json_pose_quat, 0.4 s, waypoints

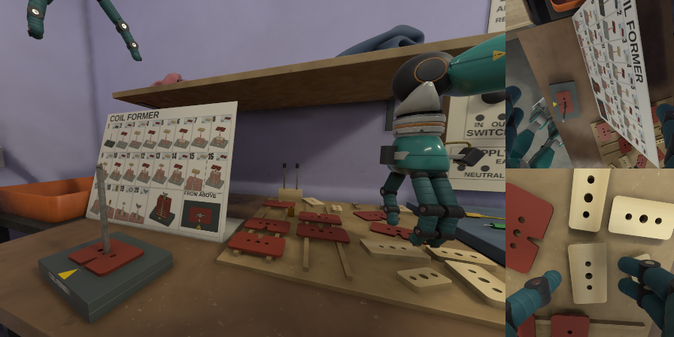R 438 -280 59, -1 2 -100, -97 22 1, 55, tips 0 -37 146, 12 35 147, -12 36 146. L 562 291 401, 14 -5 -99, 75 -64 14, 126, tips 0 75 145, 12 -74 147, -12 -74 147. Base. Head -3 6. Camera 183 -6 182, 99 -6 -10, -6 -100 0
{"right": {"position": [0.438, -0.280, 0.059], "rotation": [0.001, -0.622, 0.783, 0.010], "gripper": 0.055, "thumb": [0.000, -0.037, 0.146], "index": [0.012, 0.035, 0.147], "middle": [-0.012, 0.036, 0.146]}, "left": {"position": [0.562, 0.291, 0.401], "rotation": [0.054, 0.904, 0.420, 0.054], "gripper": 0.126, "thumb": [0.000, 0.075, 0.145], "index": [0.012, -0.074, 0.147], "middle": [-0.012, -0.074, 0.147]}, "base": [0.000, 0.000, 0.000], "head": [-0.060, 0.098]}

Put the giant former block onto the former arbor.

{"right": {"position": [0.439, -0.286, 0.051], "rotation": [0.000, -0.622, 0.783, 0.008], "thumb": [0.000, -0.037, 0.145], "middle": [-0.012, 0.035, 0.146]}, "left": {"position": [0.563, 0.291, 0.400]}, "head": [-0.061, 0.100]}
